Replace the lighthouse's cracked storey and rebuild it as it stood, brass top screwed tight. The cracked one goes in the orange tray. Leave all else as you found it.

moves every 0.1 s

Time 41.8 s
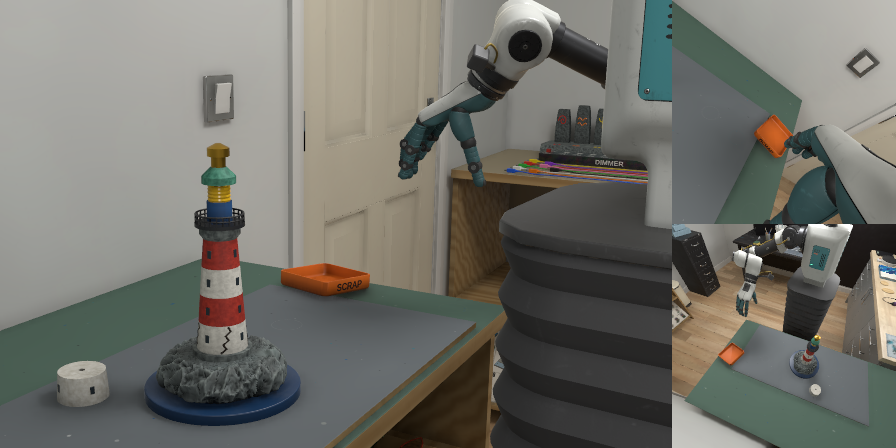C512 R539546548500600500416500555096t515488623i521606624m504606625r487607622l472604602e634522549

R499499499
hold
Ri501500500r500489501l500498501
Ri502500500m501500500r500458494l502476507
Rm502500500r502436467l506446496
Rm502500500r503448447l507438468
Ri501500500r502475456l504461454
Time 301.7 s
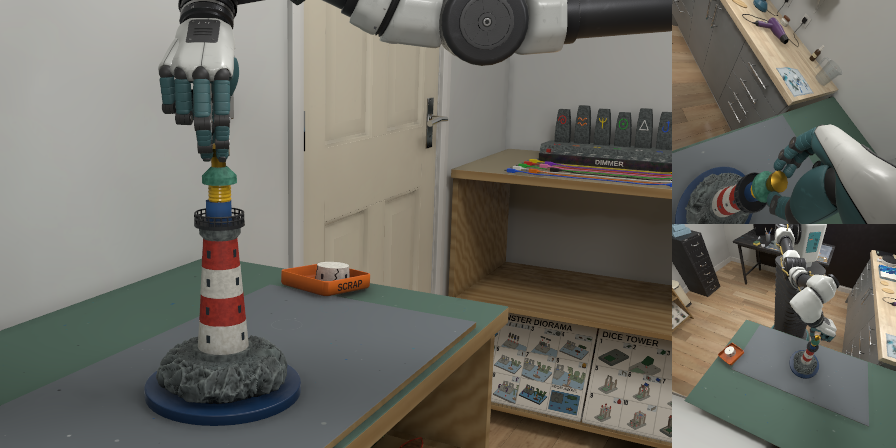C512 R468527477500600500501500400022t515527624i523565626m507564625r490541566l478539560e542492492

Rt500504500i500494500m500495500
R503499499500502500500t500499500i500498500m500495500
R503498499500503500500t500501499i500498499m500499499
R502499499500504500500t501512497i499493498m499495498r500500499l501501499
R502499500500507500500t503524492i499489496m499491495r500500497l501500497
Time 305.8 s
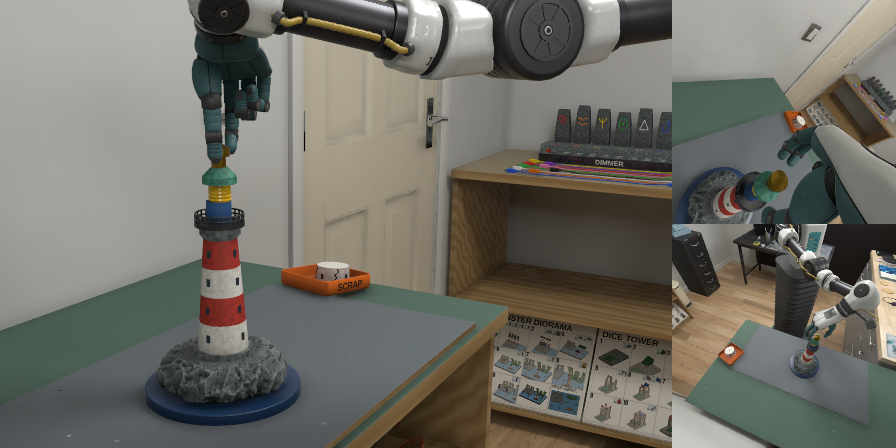C512 R469527477500600500500500600057t515511624i524583625m507583625r490540565l478539559e547496464

Rr500500501
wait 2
R503493499
R502486499
R499478504500500501500
R496474511500500504500
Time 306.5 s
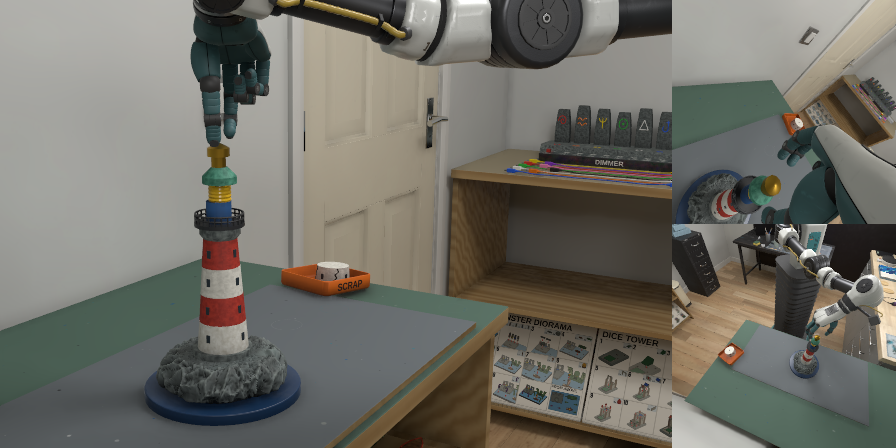C512 R468521478499600500500500600057t515511624i524583625m507583625r490540566l478539559e547493464

R489478524500500508500
R481488538500500511500
R475498547500500512500
R474504548500500512500
R479505540500500511500
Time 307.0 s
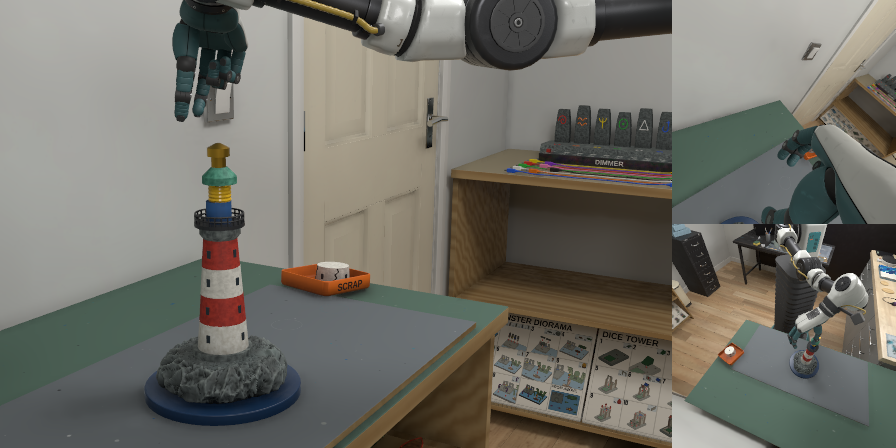C512 R456518499480598499500501600057t515511624i524583625m507583625r490540566l478539559e544493474

R486503526500500508500
R493501513500500505500
R499498504
hold
hold
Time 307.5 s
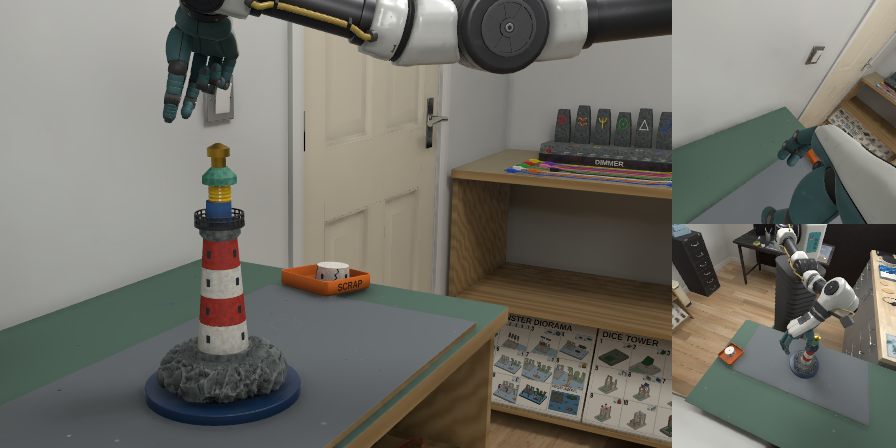C512 R452519505474597499500501600057t515511624i524583625m507583625r490540566l478539559e543494479

hold
hold
hold
hold
hold
